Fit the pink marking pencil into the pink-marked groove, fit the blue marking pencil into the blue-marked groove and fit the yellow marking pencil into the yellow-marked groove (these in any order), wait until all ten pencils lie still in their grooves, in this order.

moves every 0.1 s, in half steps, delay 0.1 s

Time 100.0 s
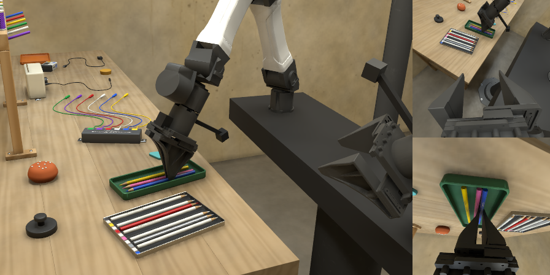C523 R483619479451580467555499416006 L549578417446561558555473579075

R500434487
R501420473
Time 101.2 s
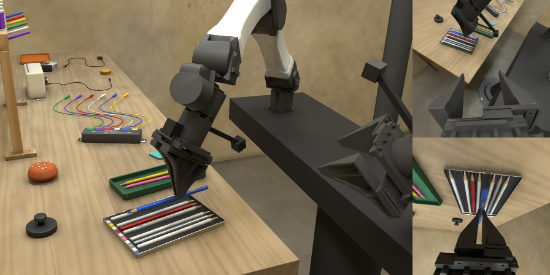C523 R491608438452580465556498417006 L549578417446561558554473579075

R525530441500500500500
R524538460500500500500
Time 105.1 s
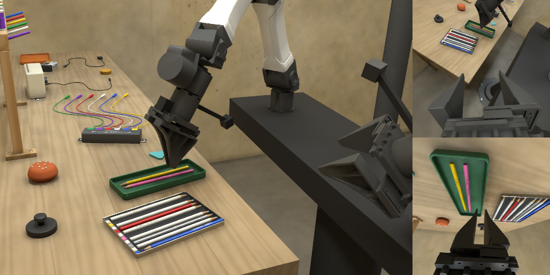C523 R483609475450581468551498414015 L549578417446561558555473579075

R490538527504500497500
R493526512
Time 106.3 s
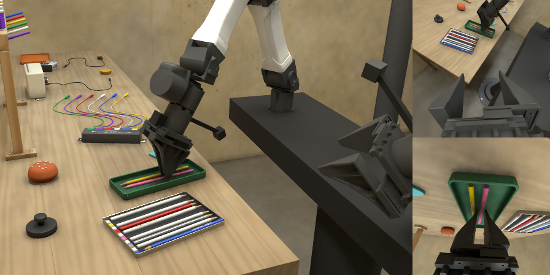C523 R480620481450581471551500414015 L549578417446561558555473579075

hold
hold
R499518511504502500492
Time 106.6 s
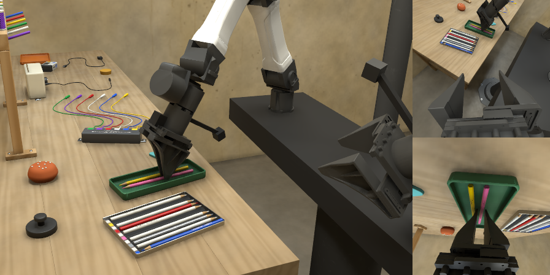C523 R479620481450581470551500414015 L549578417446561558554473579075

hold
hold
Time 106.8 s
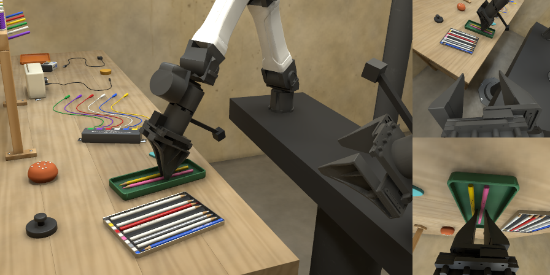C523 R479620481449581470551500414013 L549578417446561558554473579075

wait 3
R495488504502500501500
R493456496498500504500
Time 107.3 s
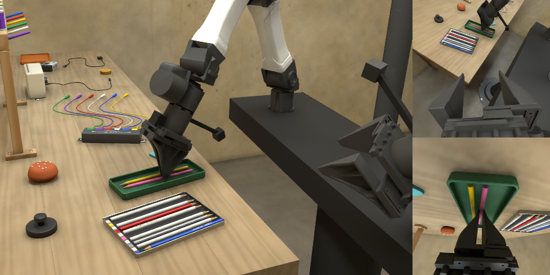C523 R479620481449581470550500414006 L549578417446561558554473579075

R497432485
R500418466495500504500
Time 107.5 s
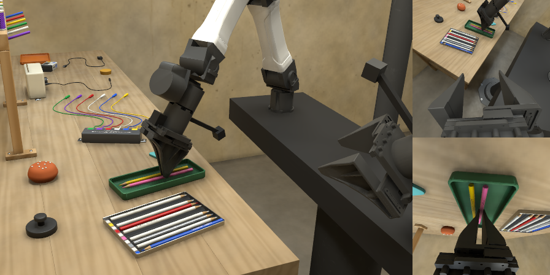C523 R480618481450581471551500414006 L549578417446561558555473579075

R506438435495500504500
R514470407497496501500
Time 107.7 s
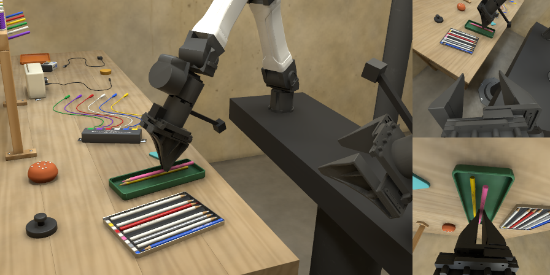C523 R480613480450582472551501414006 L549578417446561558555473579075

R516496390
R518512391501496498500
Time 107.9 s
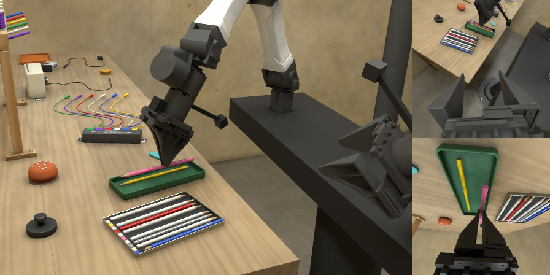C523 R481609471450581469552500414006 L549578417446561558554473579075

R520520400504496497500
R520522404506496497500
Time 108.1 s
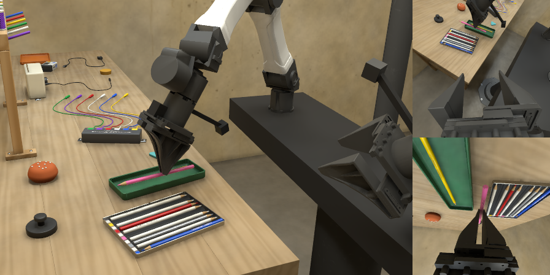C523 R482608460450580467553498415006 L549578417446561558554473579075

R520520408504496497500
R520520417503496499500
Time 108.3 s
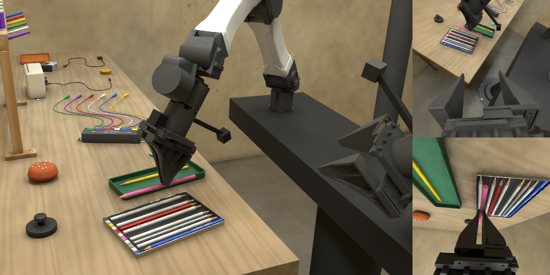C523 R483609450451581467555499416006 L549578417446561558554473579075

R519528435500498500500
R518536455500498500500
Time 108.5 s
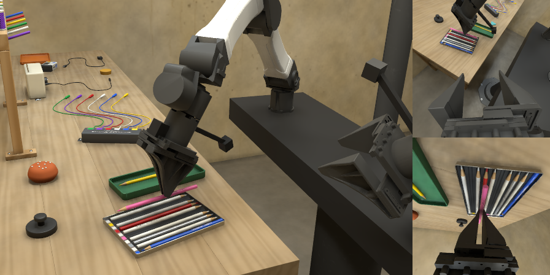C523 R485610442452580466556498417006 L549578417446561558555473579075

R518538484
R514528499
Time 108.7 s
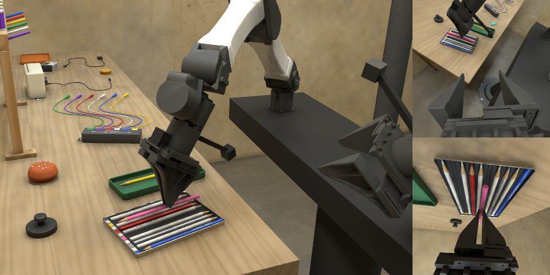C523 R486613437452580464557498418006 L549578417446561558555473579075

R510522503
hold
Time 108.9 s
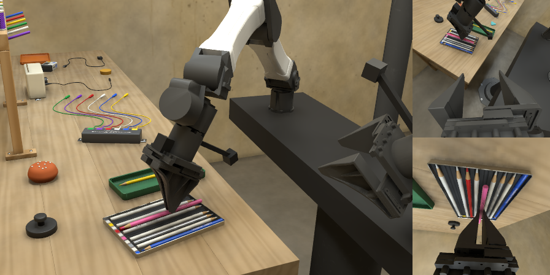C523 R487614436452580464557498418006 L549578417446561558555473579075

hold
hold
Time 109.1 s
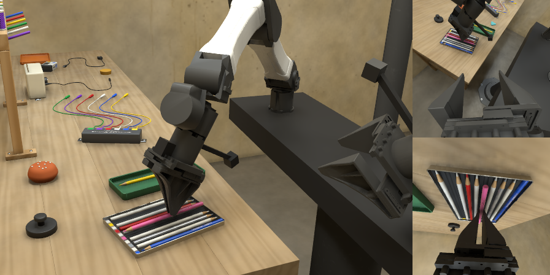C523 R488616437452581465557498418006 L549578417446561558554473579075

R506500497497502501500
R508498498496502500500
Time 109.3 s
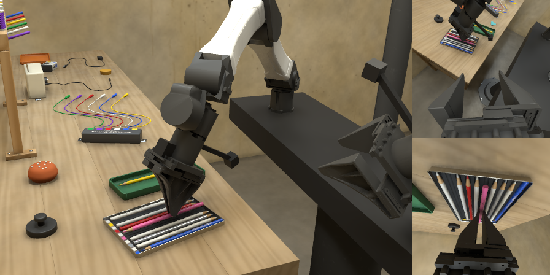C523 R488616437452581465557498418006 L549578417446561558555473579075

R507498499
R507494499
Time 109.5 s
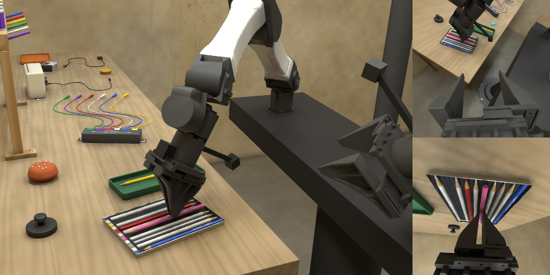C523 R489617438453581465557498418006 L549578417446561558555473579075

R506486494
R506484494
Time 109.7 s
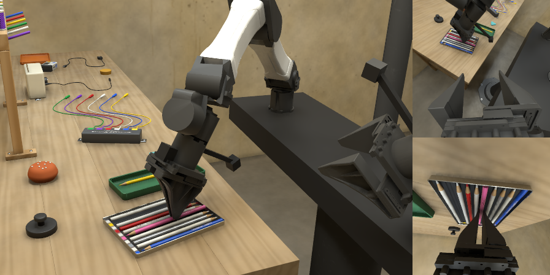C523 R489618438453581466557498418007 L549578417446561558554473579075

R506484497
R506486497
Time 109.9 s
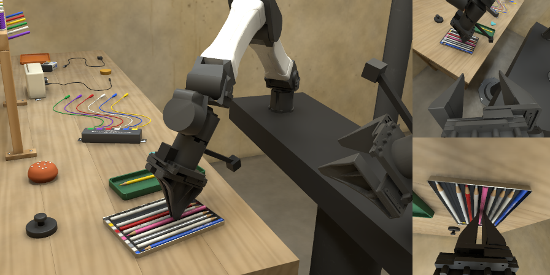C523 R489618438453581466557498418006 L549578417446561558555473579075

hold
hold
R506484494495500502503
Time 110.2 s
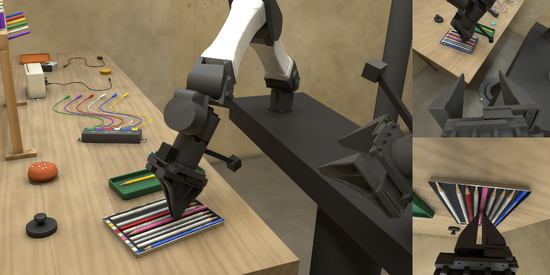C523 R489619438453581466557498418006 L549578417446561558554473579075

hold
hold
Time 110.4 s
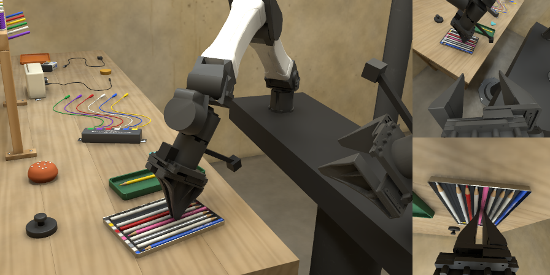C523 R489618438453581465557498418009 L549578417446561558555473579075

hold
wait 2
R504470493
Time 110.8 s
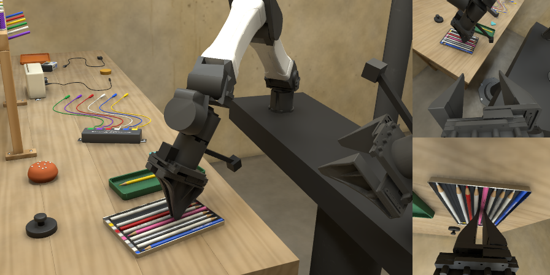C523 R489619439453581465557498418009 L549578417446561558554473579075

R503454495496500503500
R498440508499500502500
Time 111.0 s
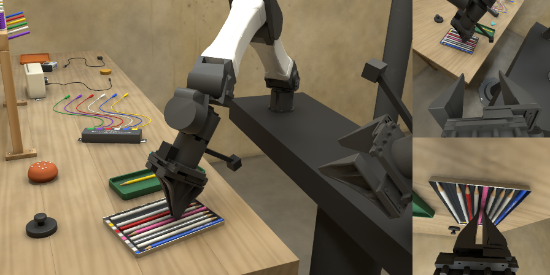C523 R489618439453581465557498418009 L549578417446561558555473579075

R488430523498500499500
R481434547
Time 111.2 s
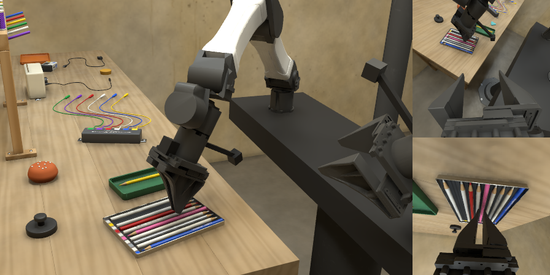C523 R489615441453582467557499418009 L549578417446561558555473579075

R475448575494502503507
R473472601
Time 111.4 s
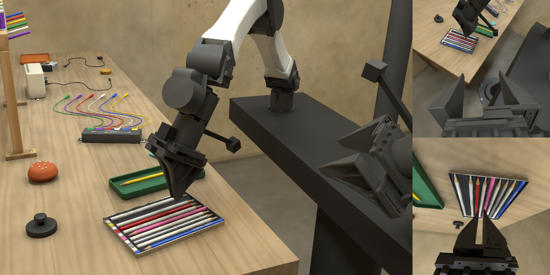C523 R488609445453582466557498418009 L549578417446561558554473579075

R472486606
R475494605499502502500
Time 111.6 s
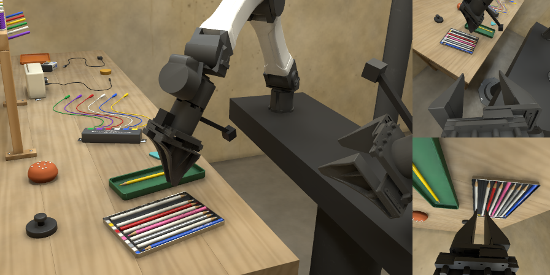C523 R485608455452581466556498417016 L549578417446561558555473579075

R480492600
R480492592
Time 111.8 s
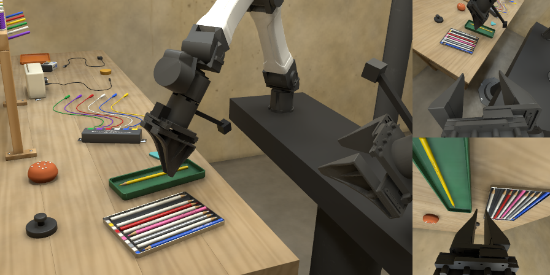C523 R483609466452581467554499416016 L549578417446561558555473579075

R480494580496500503500
R479504564
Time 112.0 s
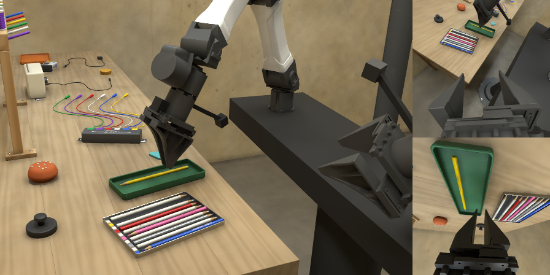C523 R481609475452581468554499416016 L549578417446561558555473579075

R481514549497500501500
R485528533500500500500
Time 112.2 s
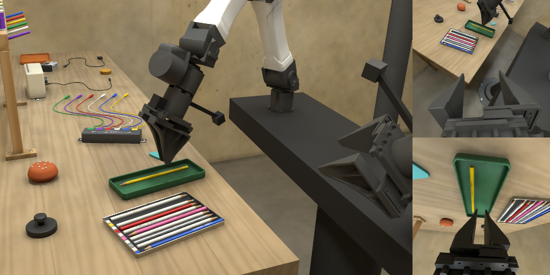C523 R479610481451581468554499416016 L549578417446561558555473579075

R491536520503500499500
R494528511
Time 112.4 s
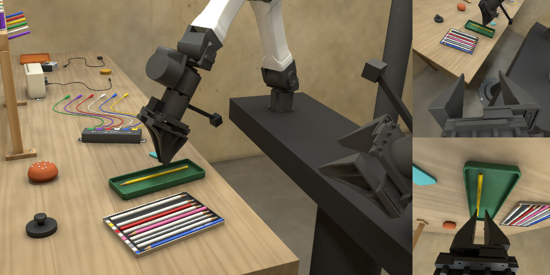C523 R478613484451582469553499415016 L549578417446561558554473579075

R499522506502498496500
R501518507
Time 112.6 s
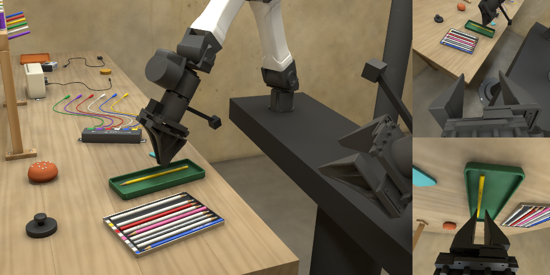C523 R477614484451581468554499416016 L549578417446561558555473579075

hold
R501516507
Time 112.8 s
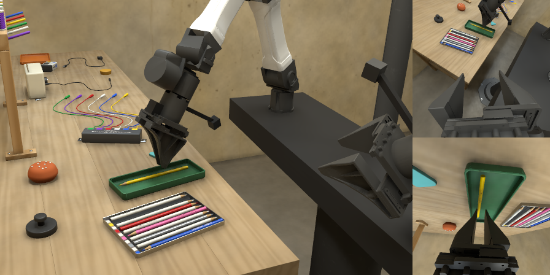C523 R478615484452582468554499416016 L549578417446561558554473579075

R499524511504500500500
R496534516
